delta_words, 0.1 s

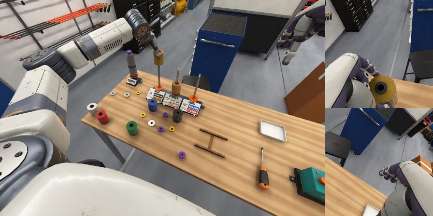R 361 191 373, 0 100 0, 43 0 90, 96, tips 15 -12 123, 21 106 124, 4 106 125, -13 107 122, -28 104 102. L -22 348 663, 40 91 8, 18 0 -98, 33, tips 15 -13 124, 15 -78 125, 6 -45 62, -10 -42 56, -22 -42 51. Base. Head 25 51. Camera 646, 0 78 63, 100 0 0

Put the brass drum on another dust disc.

R left 1 L left 1 down 14 tipaway 0 close 15t502480497i502519496m500500500r500501501l500500500
